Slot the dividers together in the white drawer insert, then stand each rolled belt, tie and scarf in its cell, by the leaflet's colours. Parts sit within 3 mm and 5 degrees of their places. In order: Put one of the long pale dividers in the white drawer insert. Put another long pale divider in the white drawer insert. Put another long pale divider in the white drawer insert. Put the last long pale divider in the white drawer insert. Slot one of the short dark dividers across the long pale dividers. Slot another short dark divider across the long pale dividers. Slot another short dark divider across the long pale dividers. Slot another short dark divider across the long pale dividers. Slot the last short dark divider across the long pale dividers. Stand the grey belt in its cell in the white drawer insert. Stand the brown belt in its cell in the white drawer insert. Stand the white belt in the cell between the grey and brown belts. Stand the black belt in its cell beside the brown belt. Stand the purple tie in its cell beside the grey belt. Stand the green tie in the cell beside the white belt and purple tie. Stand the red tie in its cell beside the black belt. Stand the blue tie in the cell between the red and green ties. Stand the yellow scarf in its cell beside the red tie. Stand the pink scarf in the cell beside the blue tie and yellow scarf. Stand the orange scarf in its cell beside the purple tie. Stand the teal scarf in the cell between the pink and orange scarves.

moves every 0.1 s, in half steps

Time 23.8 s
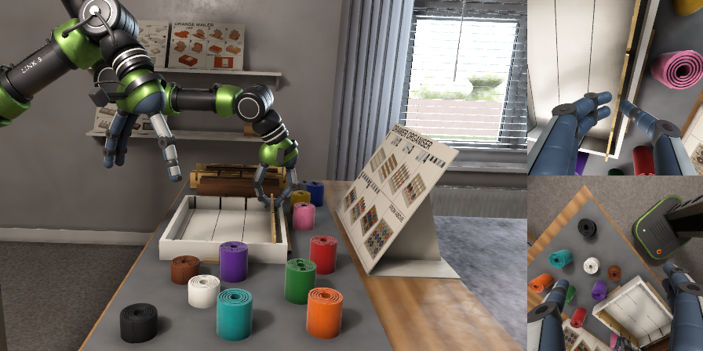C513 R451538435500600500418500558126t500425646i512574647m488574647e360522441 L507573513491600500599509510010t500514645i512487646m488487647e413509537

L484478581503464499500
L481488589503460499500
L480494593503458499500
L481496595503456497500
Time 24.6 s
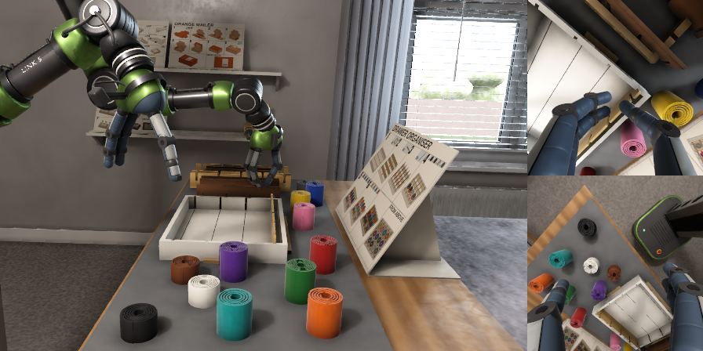C513 R451537435500600500418500558126t500425646i512574647m488574647e360522441 L501571546494600498581506559011t500514646i512486647m488487647e404514547

L479500596503456499500
L481498597503456499500
L481498597503456499500
L481498597501454498500
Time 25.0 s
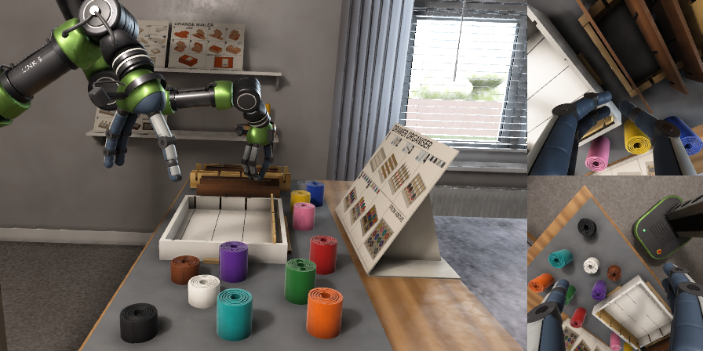C513 R451537435500600500418500558126t500425646i512574647m488574647e360522441 L498571564496600497562505579011t500514646i512486647m488487647e403515551

L481500597501454498500
L479500596501456498500
L480500595503456499500
L480500593501458498500
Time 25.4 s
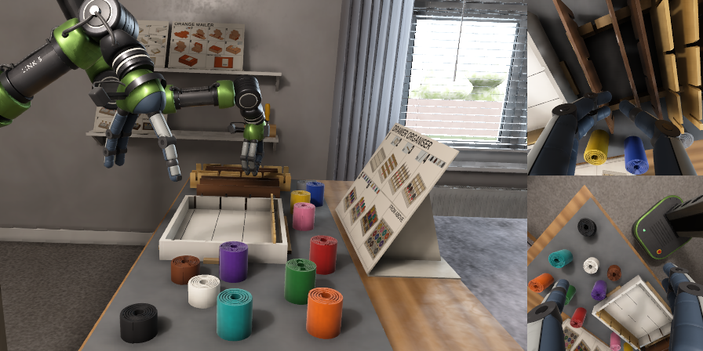C513 R451537435500600500418500558126t500425646i512574647m488574647e360522441 L494572581498600496537504593011t500514646i512486647m488487647e403515555

L483500590500458500500
L483504583500462500500
L485508578500464500500
L484514569500468500500
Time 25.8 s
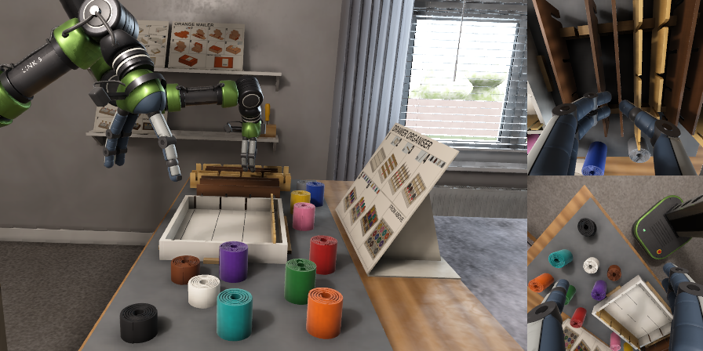C513 R451537435500600500418500558126t500425646i512574647m488574647e360522441 L492573594499600495517505598011t500514646i512486647m488487647e405514560

L487518561501472498500
L489526549501478498500
L493532533500484500500
L494534517
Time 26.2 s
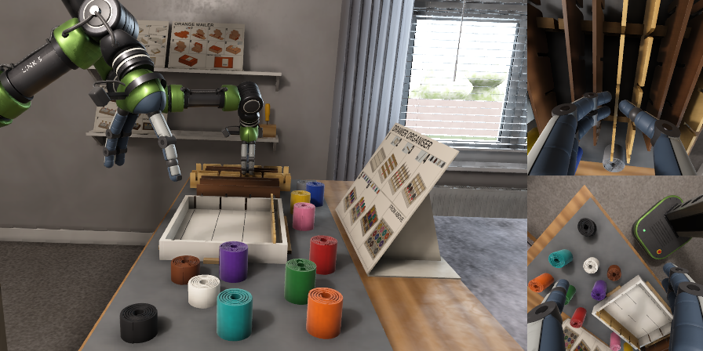C513 R451537435500600500418500558126t500425646i512574647m488574647e360522441 L490578604500600495501505600011t500514646i512486647m488487647e407512564

L498528506502496501500
L497520501
L498512499
hold
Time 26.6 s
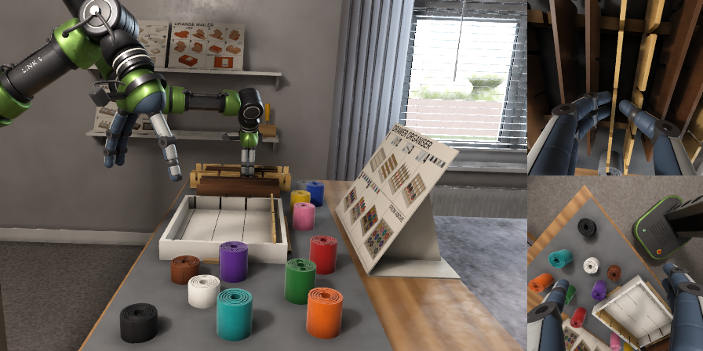C513 R451537435500600500418500558126t500425646i512574647m488574647e360522441 L490582605500600496500504600011t500514646i512486647m488487647e408512564

hold
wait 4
L497498497
hold
hold
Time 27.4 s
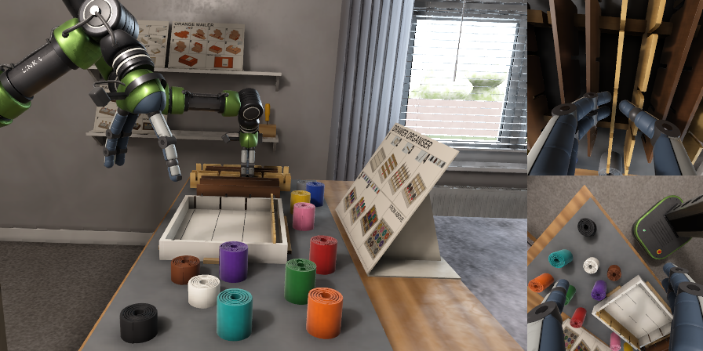C513 R451537435500600500418500558126t500425646i512574647m488574647e360522441 L490582605500600496500504600011t500514646i512486647m488487647e408512564

hold
Lt500496500i500504500m500505500
Lt500495500i500505500m500506500
Lt500495500i500505500m500506500
Lt500495500i500506500m500506500
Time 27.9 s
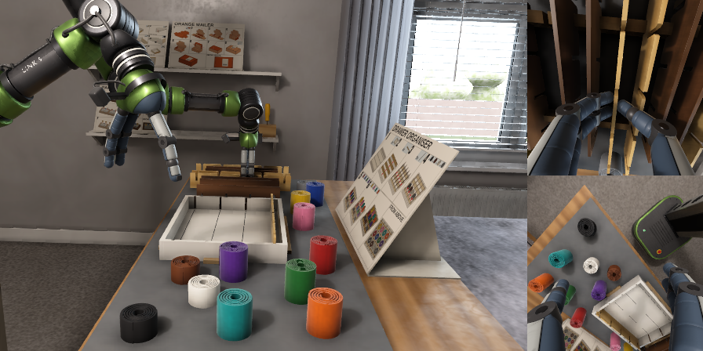C513 R451537435500600500418500558126t500425646i512574647m488574647e360522441 L490582604500600496500504600003t500510646i512490647m488491647e408512564

Lt500499499i500503499m500502499
Lt500491496i500506497m500508496
Lt500483491i500512494m500514493
Lt500477487i500516492m500518491
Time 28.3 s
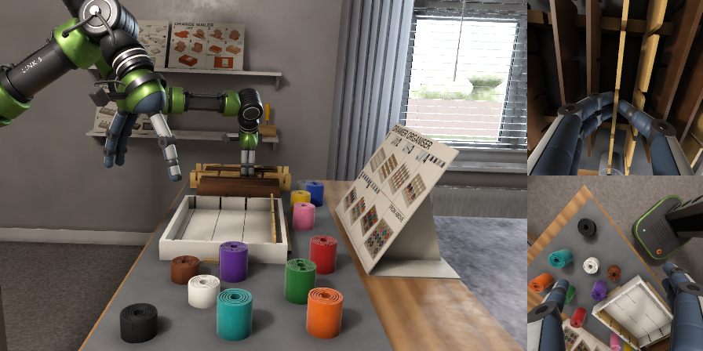C513 R451537435500600500418500558126t500425646i512574647m488574647e360522441 L490582604500600496500504600000t500509645i512492647m488492647e408512564

L498494499
L498480499i500516492
L498460499t500480489
L498438499
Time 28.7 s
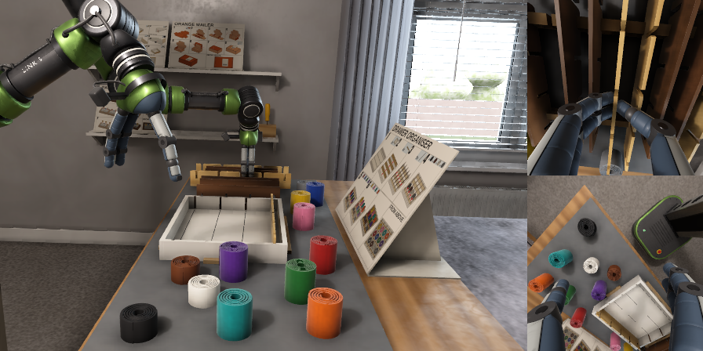C513 R451537435500600500418500558126t500425646i512574647m488574647e360522441 L490579604500600496500504600000t500508645i512492646m488492647e408512564

L498422493500502500500
L499422472500512500500
L498430446500524500500
L497452425502534501500
